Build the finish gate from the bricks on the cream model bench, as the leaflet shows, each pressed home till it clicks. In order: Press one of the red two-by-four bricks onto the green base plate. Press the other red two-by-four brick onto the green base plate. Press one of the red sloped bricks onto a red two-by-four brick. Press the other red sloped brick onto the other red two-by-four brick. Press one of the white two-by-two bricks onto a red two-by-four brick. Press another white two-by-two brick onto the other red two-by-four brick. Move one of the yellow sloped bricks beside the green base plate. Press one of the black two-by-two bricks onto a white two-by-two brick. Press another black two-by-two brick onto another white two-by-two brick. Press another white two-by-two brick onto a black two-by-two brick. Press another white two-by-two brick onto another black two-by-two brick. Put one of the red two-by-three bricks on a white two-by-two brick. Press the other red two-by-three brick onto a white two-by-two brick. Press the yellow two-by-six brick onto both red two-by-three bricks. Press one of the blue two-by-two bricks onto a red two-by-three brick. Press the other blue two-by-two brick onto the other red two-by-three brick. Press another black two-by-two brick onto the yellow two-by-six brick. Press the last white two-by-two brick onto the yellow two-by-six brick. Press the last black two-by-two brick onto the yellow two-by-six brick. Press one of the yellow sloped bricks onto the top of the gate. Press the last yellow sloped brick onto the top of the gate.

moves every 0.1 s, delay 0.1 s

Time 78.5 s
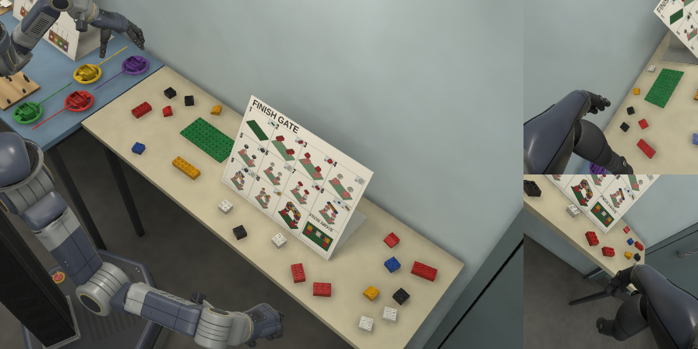C553 R501807358510599488573501569039t515520624i524573625m506574625r490540566l479539559e412776372 L396759555500600500407500463096t515512623i521394624m504394625r487393622l472396602e314760550

Rr500500501
Rl500500501 L498500500
R498499500i500501500
L498499500
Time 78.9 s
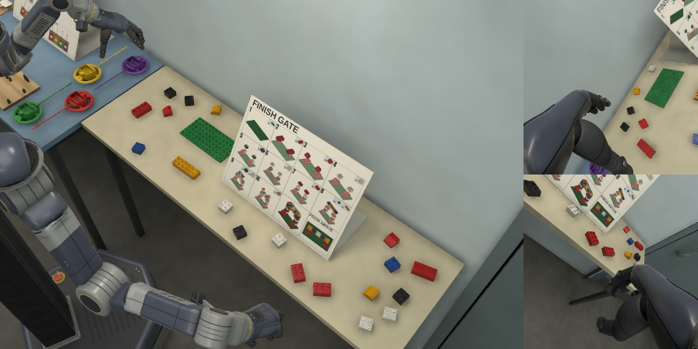C553 R501807358510599488573501569042t515518624i524575625m506576625r490540566l479539560e412777373 L395759555500600500407500463096t515512623i521394624m504394625r487393622l472396602e314760550

hold
hold
hold
R499496500 L499497500
R499489499e500490499 L499490500e500491500
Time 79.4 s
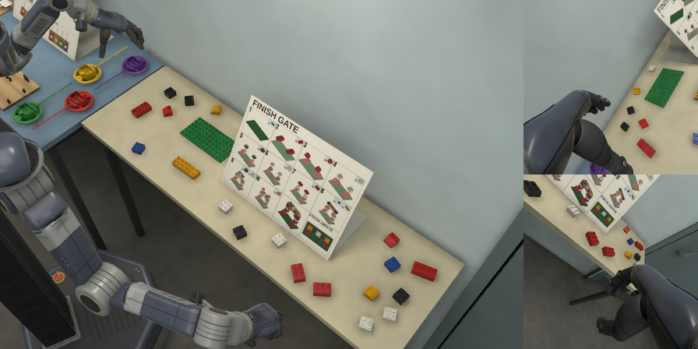C553 R501807358510599488573501569043t515518624i524576625m506576625r490540566l478539560e412777373 L395759555500600500407500463096t515512623i521394624m504394625r487393622l472396602e314760550

R499482499e500481499 L499483499e499483499
R499479500e500478500 L498480499e499480498
R498483500e500482500 L498482500e499483499
R499489500e500489500 L499489500e500489500
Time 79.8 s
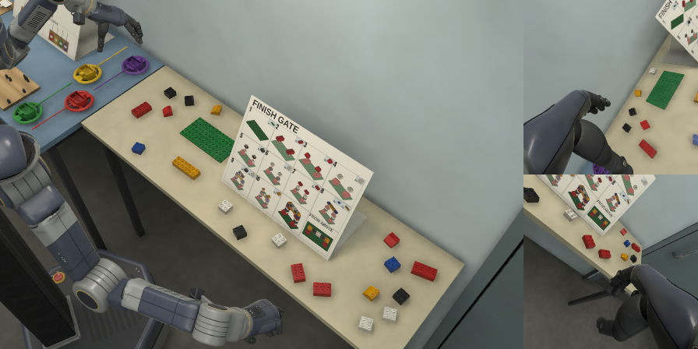C553 R501799358510599488573501569043t515518624i524576625m506576625r490540566l478539560e412768372 L395751555500600500407500463096t515512623i521394624m504394625r487393622l472396602e314752550

hold
hold
hold
hold
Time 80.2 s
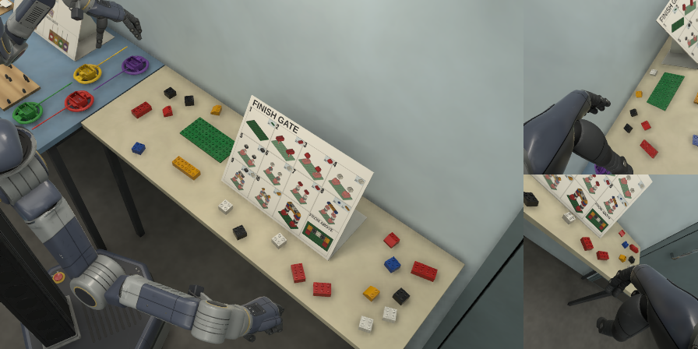C553 R501798358510599488573501569043t515518624i524576625m506576625r490540566l478539560e412767372 L395750555500600500407500463096t515512623i521394624m504394625r487393622l472396602e313751550

hold
B502498502
B507493506
B515486513
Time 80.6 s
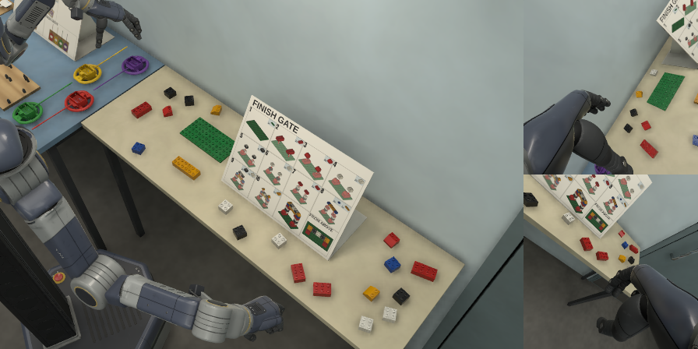C553 R502797359511599488572501569043t515518624i524576625m506576625r490540566l478539560e414767372 L395750555500600500407500462096t515512623i521394624m504394625r487393622l472396602e314751549

B524479520
B532473526
B538468531
B542464536
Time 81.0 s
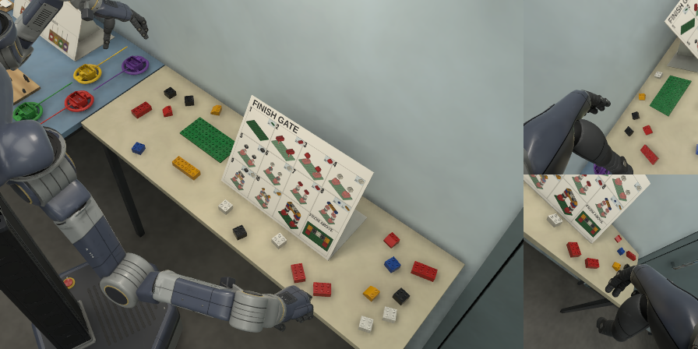C553 R521797366511599489568501574043t515518624i524576625m506576625r490540566l478539560e428767373 L402749555500600500410500457096t515512623i521394624m504394625r487393622l472396602e320751545

B546461539
B549459541
B550458542
B549458541
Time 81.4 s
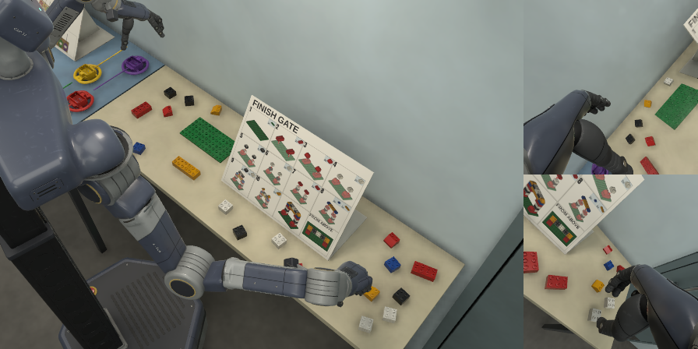C553 R556798383512599490558501581043t515518624i524576625m506576625r490540566l478539560e461767378 L414750556500600500416500446096t515512623i521394624m504394625r487393622l472396602e333751536

B547460539
B543463537
B539467533
B533471528
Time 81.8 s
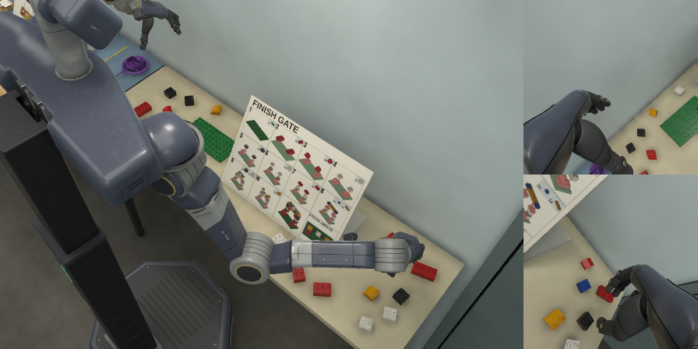C553 R588798403513599492548501588043t515518624i524576625m506576625r490540566l478539560e495767388 L427750558500600500423500436096t515512623i521394624m504394625r487393622l472396602e348751528

B526477523
B518484516
B511491509
hold
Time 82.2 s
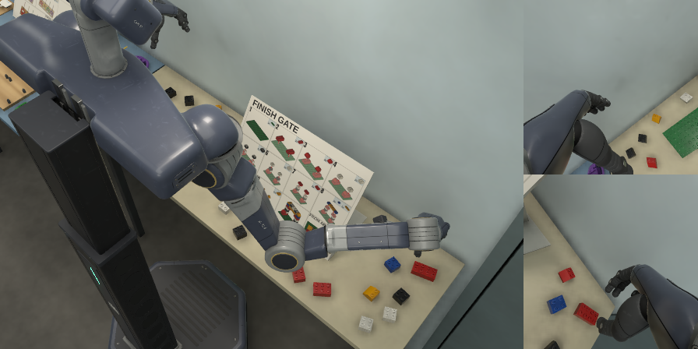C553 R603798415513599492542501591043t515518624i524576625m506576625r490540566l478539560e513767395 L433750559500600500427500432096t515512623i521394624m504394625r487393622l472396602e357751524

hold
hold
hold
hold
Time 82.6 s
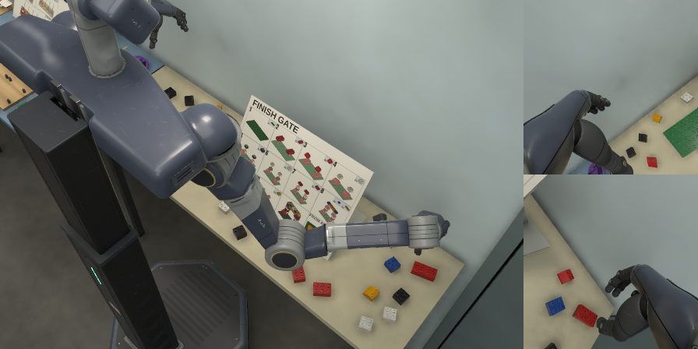C553 R602797415514599493542501591043t515518624i524576625m506576625r490540566l478539560e515767396 L431749559500600500427500431096t515512623i521394624m504394625r487393622l472396602e358751525

hold
hold
hold
hold
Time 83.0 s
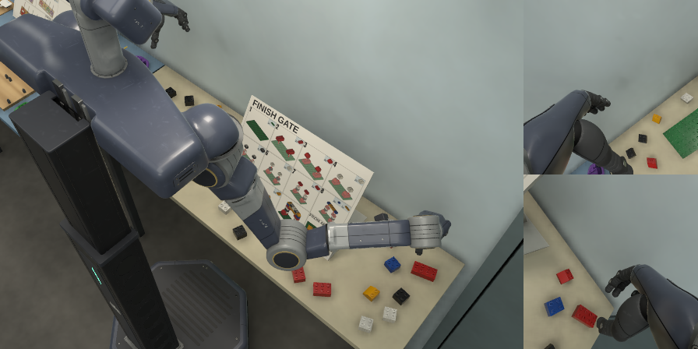C553 R603798416514599493542501591043t515518624i524576625m506576625r490540566l478539560e515767396 L432750560500600500427500432096t515512623i521394624m504394625r487393622l472396602e358751525

hold
R503508498502500500500
R507517496504500500500
R511525494
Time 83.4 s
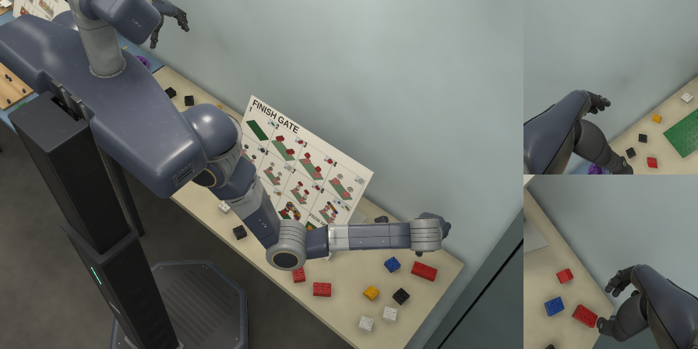C553 R604801415513599496542498591043t515518624i524576625m506576625r490540566l478539560e515767396 L432750560500600500427500432096t515512623i521394624m504394625r487393622l472396602e358751525

R513530494499500499500
R512531495498500498500
R510529496498500498500
R507524498
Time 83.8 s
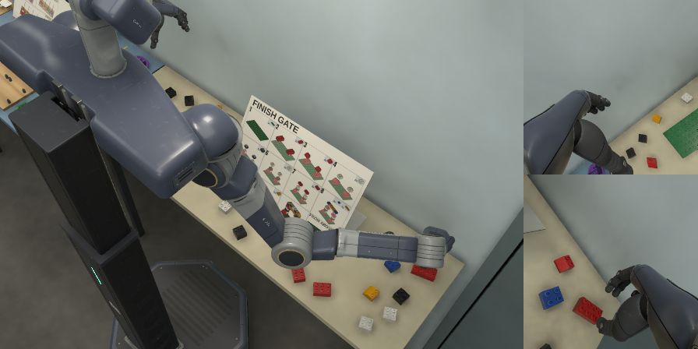C553 R610815413515599494542499591043t515518624i524576625m506576625r490540566l478539560e519765396 L432750560500600500427500432096t515512623i521394624m504394625r487393622l472396602e358751525

R503517499499500499500
R500509499
hold
hold
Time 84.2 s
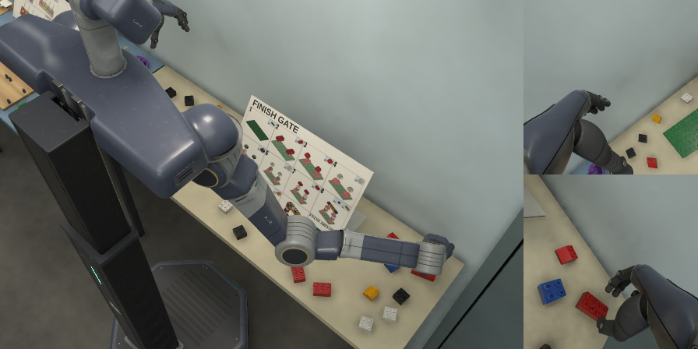C553 R611820413515599493542500591043t515518624i524576625m506576625r490540566l478539560e520764397 L432750560500600500427500432096t515512623i521394624m504394625r487393622l472396602e358751525

hold
R500506500
R500514500
R500518500500500499500
R500519500t500504500i500496500m500496500
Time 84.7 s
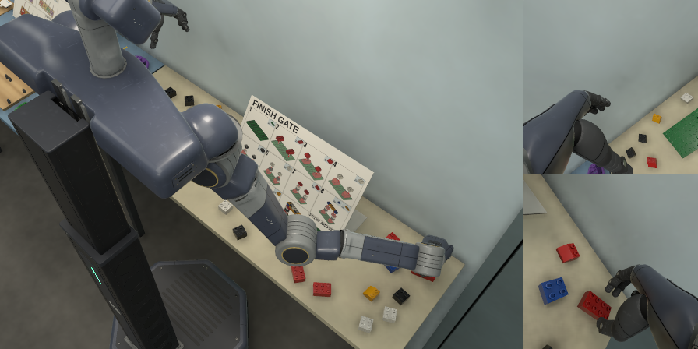C553 R611824413515599493542500591043t515518624i524576625m506576625r490540566l478539560e520764397 L432750560500600500427500432096t515512623i521394624m504394625r487393622l472396602e358751525

R499515500
R499509499t500504500i500496500m500496500
R499504499t500504500i500496500m500496500
R499501500i500496500m500496500
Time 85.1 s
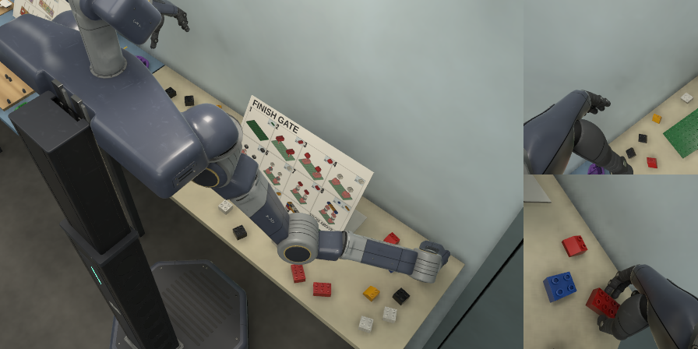C553 R611830413516598493542500591035t515522624i524572625m506572625r490540566l478539560e521763398 L432750560500600500427500432096t515512623i521394624m504394625r487393622l472396602e358751525

R499500500t500503500i500496500m500496500
Rt500503500i500495500m500496500
R499497499t499500500i500499500m501500500
R499494499t501512497i499495498m500496498r500500499l500500499
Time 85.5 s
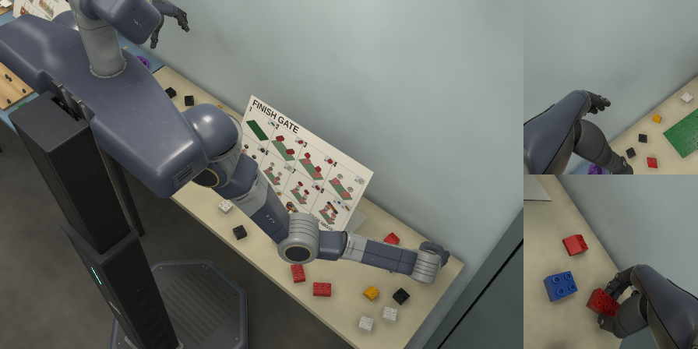C553 R611830413516598493542500591029t515523624i524567626m506568625r490540566l478539560e521763398 L432750560500600500427500432096t515512623i521394624m504394625r487393622l472396602e358751525

Rt502525493i498490497m500490496r500500497l501500497
Rt504532488i498486495m499486494
Rt503530489i498485496r500500497l501501497
Rt503530489i498483495m499485494r500500497
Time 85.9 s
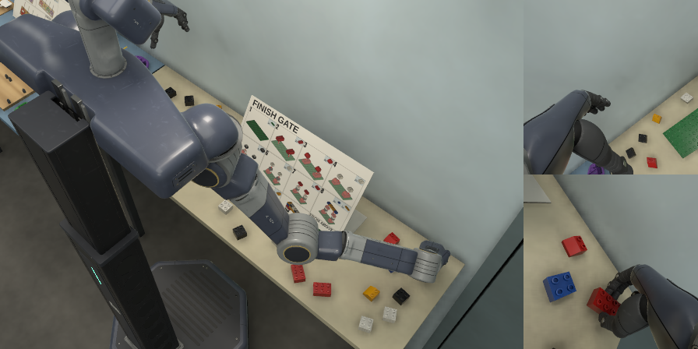C553 R611830413516598493542500591026t515527624i523567625m506568624r490540563l479539557e521763398 L432750560500600500427500432096t515512623i521394624m504394625r487393622l472396602e358751525

R500497500r500500497l500500498
R499490500i499483495r500500497l500500498
R498482500
R494476500500496501500r500501497l500501498
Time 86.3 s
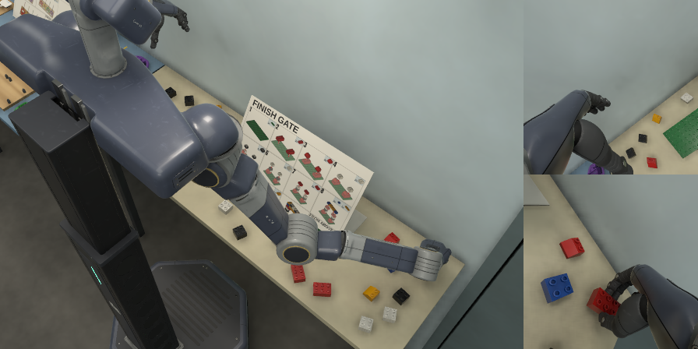C553 R611827413516598493542500591026t515527624i524567625m506567624r490540560l479540554e520764397 L432750560500600500427500432096t515512623i521394624m504394625r487393622l472396602e358751525

R489473501501491503500
R480468503502488504500
R470465505503487504500r500501498l500501498
R462466507502487504500
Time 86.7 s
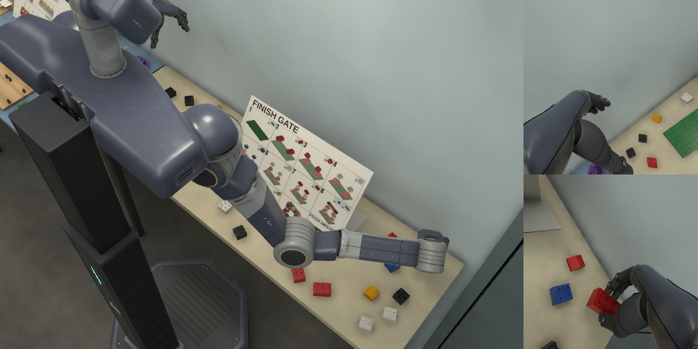C553 R603812414513599498527499596026t515526624i524567625m506567624r490541557l478541552e517766395 L432750560500600500427500432096t515512623i521394624m504394625r487393622l472396602e358751525

R458467509502487505500
R456469510502488505500r499502499e485508497
R456471511501488505500
R455473512501488505500
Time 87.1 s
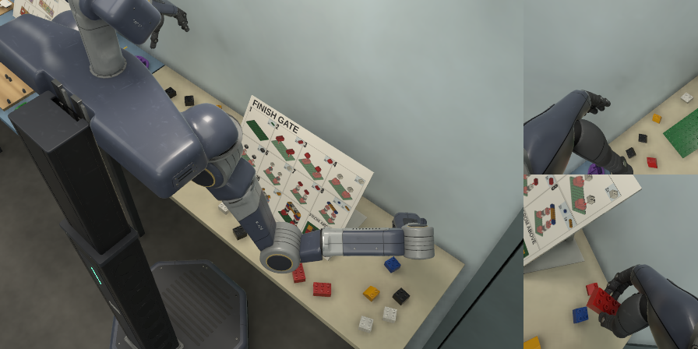C553 R584798419507600501508498600026t515526624i524567625m506567624r490543556l478542551e510770395 L432750560500600500427500432096t515512623i521394624m504394625r487393622l472396602e358751525

R454475512501489504500
R454476513501489504500
R454476513501489505500e487506500
R454477514501489505500e487503487
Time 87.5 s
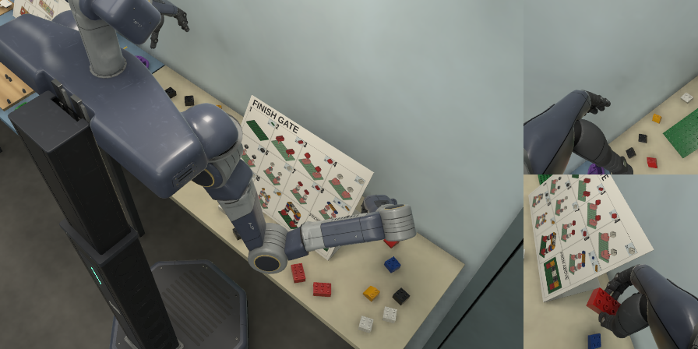C553 R564787425502600503492497600026t515526624i524567625m506567624r490543556l478542551e503773396 L432750560500600500427500432096t515512623i521394624m504394625r487393622l472396602e358751525

R454478515501489505500e487499475
R453480517500489505500e488495471
R452481518500489505500e491494474
R452483519501489505500e494495479
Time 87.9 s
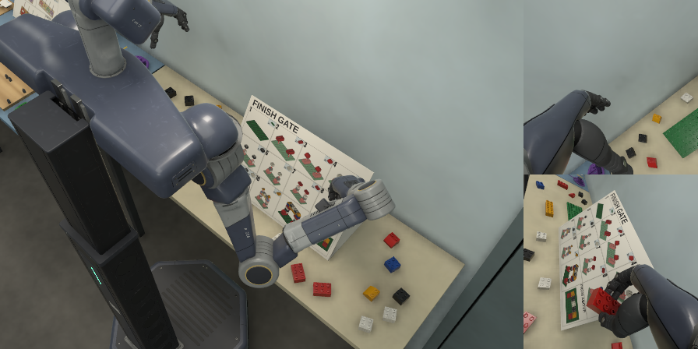C553 R546779431496600502478497597026t515526624i524567625m506567624r490543556l478542551e499772388 L432750560500600500427500432096t515512623i521394624m504394625r487393622l472396602e358751525

R453484521501488505500e498496486
R454485523500487505500e502496493
R454487525499487505500e507494494
R455490528500488505500e513491490
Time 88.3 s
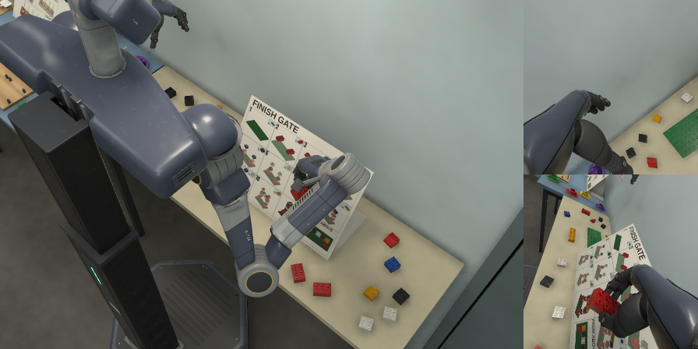C553 R525772440490600500460496592026t515526624i524567625m506567624r490543556l478542551e498771381 L432750560500600500427500432096t515512623i521394624m504394625r487393622l472396602e358751525

R457494531500489504500e519487488
R459499534501492502500e521485490
R460503536501496499500e519490499
R462507538502498498500e514500514
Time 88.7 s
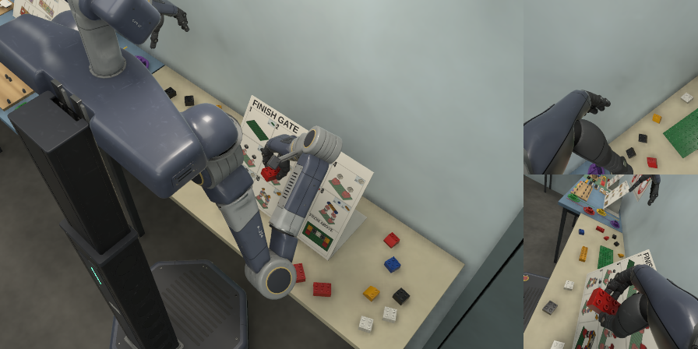C553 R504771456488599497447496585026t515526624i524567625m506567624r490543556l478542551e508764378 L432750560500600500427500432096t515512623i521394624m504394625r487393622l472396602e358751525

R464509540502498498500
R465512541502498499500
R467514541502498499500
R468515541502498498500e501510536
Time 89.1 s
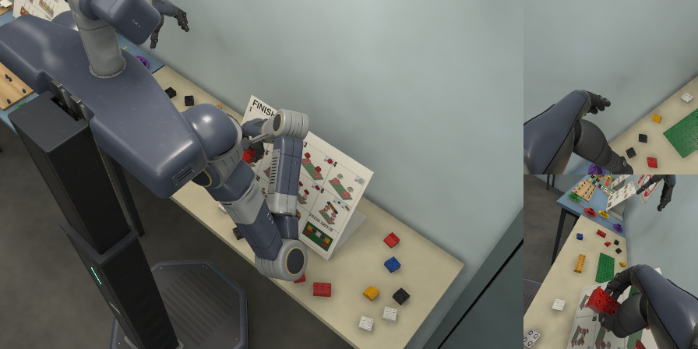C553 R489777474491600498444496583026t515526624i524567625m506567624r490543556l478542551e512767390 L432750560500600500427500432096t515512623i521394624m504394625r487393622l472396602e358751525

R469516541503498498500
R470518541503499498500
R470520541502499498500
R471521541502498498500
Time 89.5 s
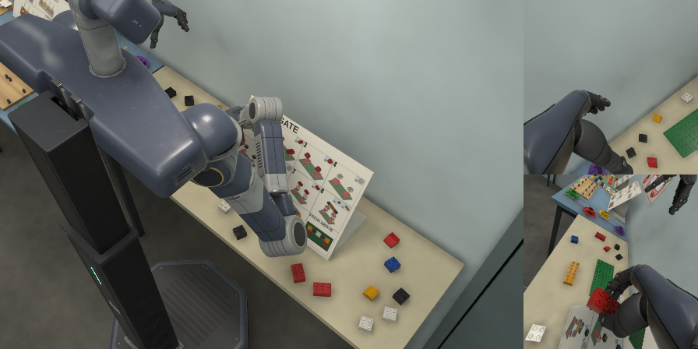C553 R478783490493600499442497581026t515526624i524567625m506567624r490543556l478542551e513769402 L432750560500600500427500431096t515512623i521394624m504394625r487393622l472396602e358751525

R472521541502498498500
R473522541502498498500
R473523540503498498500
R474524540503498498500e499492538
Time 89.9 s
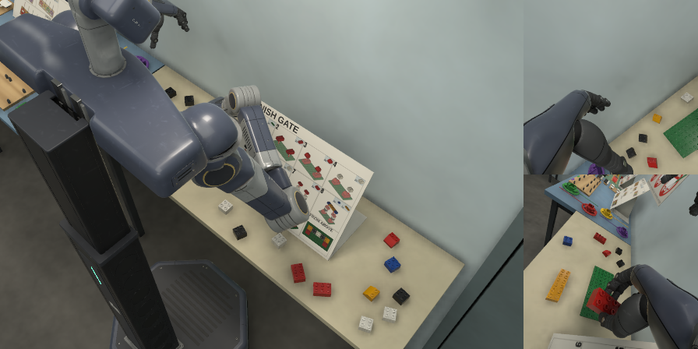C553 R464794510497600501438498579026t515526624i524567625m506567624r490543556l478542551e514768424 L432750560500600500427500431096t515512623i521394624m504394625r487393622l472396602e358751525

R475525540503497498500e497490540
R475526539503497497500t504531488m499486495e492490539
R476528539503497497500e487490538
R477530538504497497500e484489537
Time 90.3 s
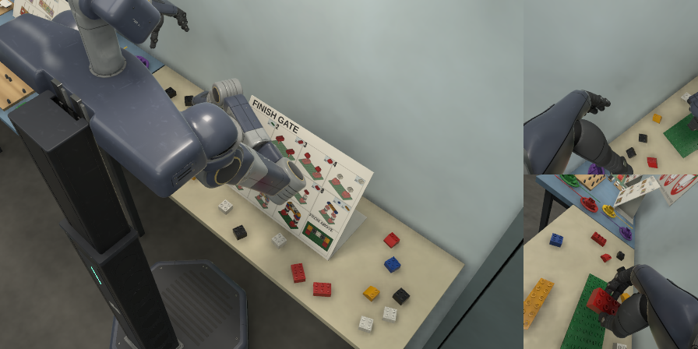C553 R453806528502600503434499575026t515527624i524567625m506567625r490543556l478542551e511763442 L432750560500600500427500431096t515512623i521394624m504394625r487393622l472396602e358751525

R478530536504496497500
R481530531504495496500
R485529524505495495500
R490524515506494495500
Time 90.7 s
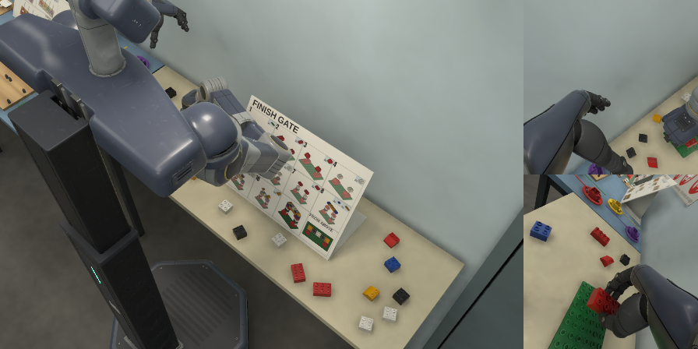C553 R445820542508599507429500570025t516527624i524567625m506567625r490543556l478542551e502758456 L432750560500600500427500431096t515512623i521394624m504394625r487393622l472396602e358751525

R495518508506494495500
R498510503504496497500
hold
R500500499
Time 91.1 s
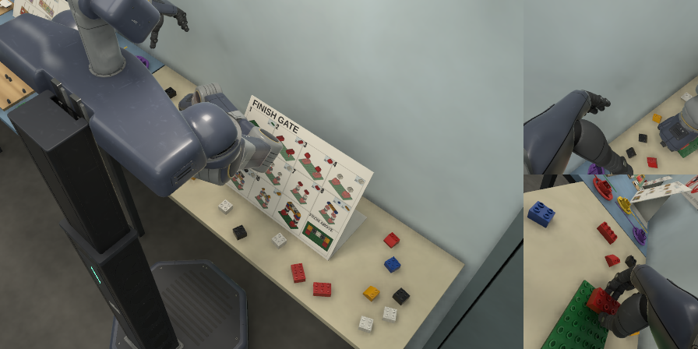C553 R444825544512598513425500566025t516527624i524567625m506567625r490543556l478542551e499758458 L432750560500600500427500432096t515512623i521394624m504394625r487393622l472396602e358751525

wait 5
R500499498
hold
hold
R500504498
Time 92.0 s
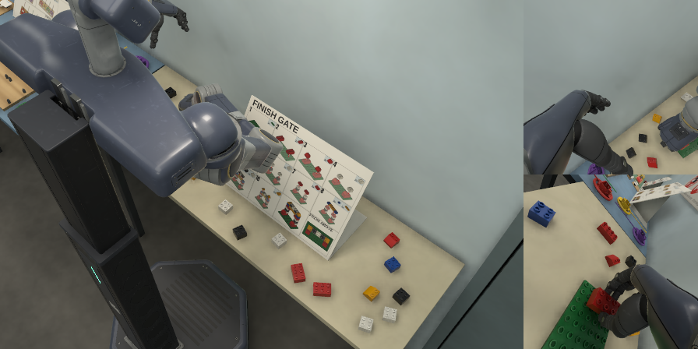C553 R444825544511598513425500566025t516527624i524567625m506567625r490543556l478542551e499758458 L432750560500600500427500432096t515512623i521394624m504394625r487393622l472396602e358751525

R500508498
R500507498
R500505498
R499502497
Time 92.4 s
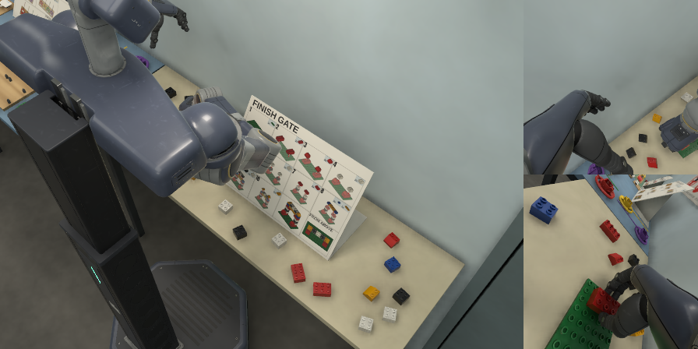C553 R444828544511598513425500566025t515527624i524567625m506567625r490543556l478542551e498759457 L432750560500600500427500432096t515512623i521394624m504394625r487393622l472396602e358751525

R499500496500499500500
R501500497500500500500
R503500499
R501500500500501500500
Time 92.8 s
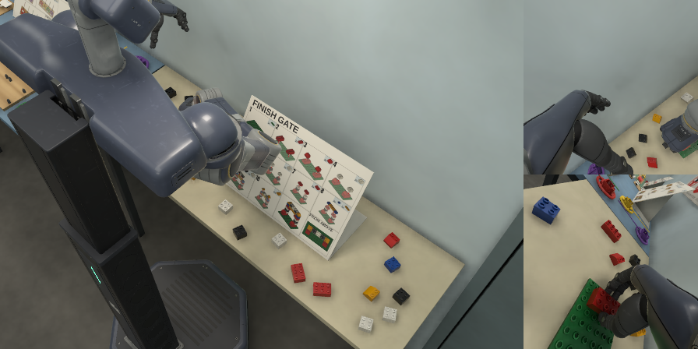C553 R444828544511599513425500566025t516527624i524567625m506567625r490543556l478542551e498759457 L432750560500600500427500432096t515512623i521394624m504394625r487393622l472396602e358751525

R498500499
R499500498500499500500
R501501496
R502501499
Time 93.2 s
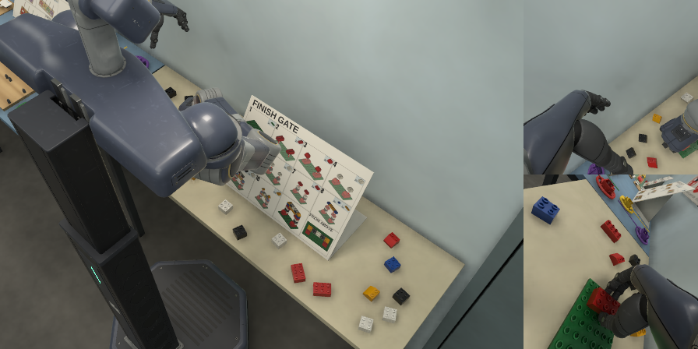C553 R444828543511599513424500566025t516527624i524567625m506567625r490543556l478542551e498759457 L432750560500600500427500432096t515512623i521394624m504394625r487393622l472396602e358751525

R500501501
hold
R500503499
R500507498
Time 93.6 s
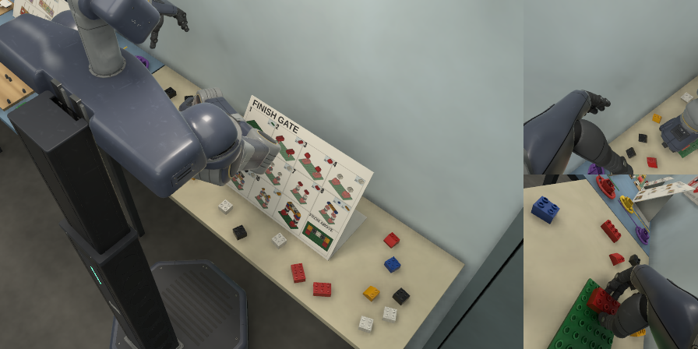C553 R444829544511599513424500566025t516527624i524567625m506567625r490543556l478542551e498759457 L432750560500600500427500432096t515512623i521394624m504394625r487393622l472396602e358751525

R501510497
R501510497
R501510497
hold
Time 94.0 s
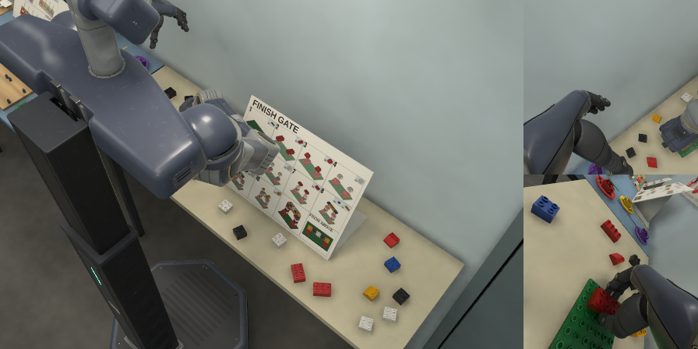C553 R443829544511598514425499566025t516526624i524566625m505567624r490543556l478542551e497759457 L432750559500600500427500431096t515512623i521394624m504394625r487393622l472396602e358751525

hold
R501505498t502524493i498489497m500490497
R501501498t501508498i499496499m500496499
R500500499t500499500i500501500m500501500
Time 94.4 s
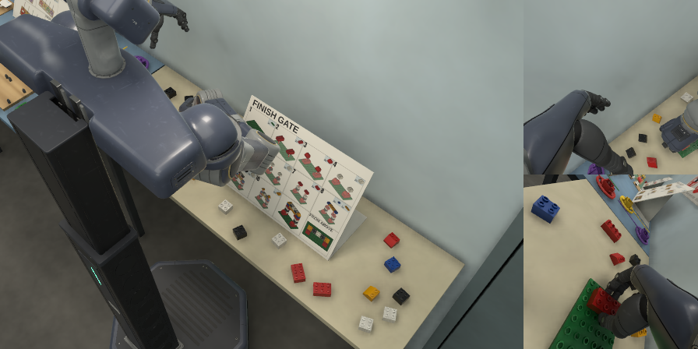C553 R443829544511599513424500566026t516526624i523567625m506567625r490543556l478542551e497759457 L432750560500600500427500432096t515512623i521394624m504394625r487393622l472396602e358751525

R500499499t500498500i501502500m500502500
R501495498t500498500i501503500m500503500
R501491498t500497500i500504500m500504500
R501488499498500502500t500496500i500504500m500504500r500498504l500499504
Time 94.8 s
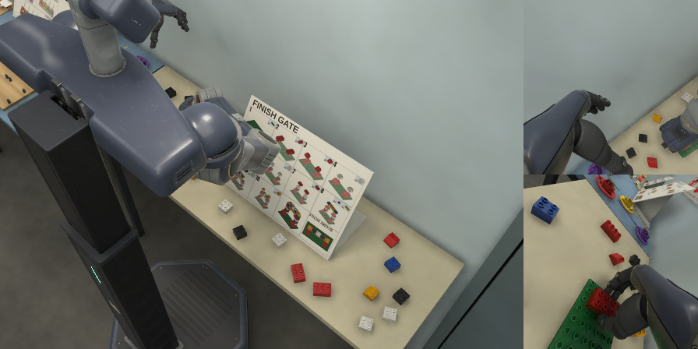C553 R444827544511599513424500566033t516522624i524570625m506570625r490543556l478542551e498759457 L432750560500600500427500432096t515512623i521394624m504394625r487393622l472396602e358751525

R501487499495500505500t499504500i500496500m501497500r500497511l501497509
R502489499495500505500i500495500m501496500
R502492499496500504500e504494505
R501496498496500503500t500504500i500495500m500496500
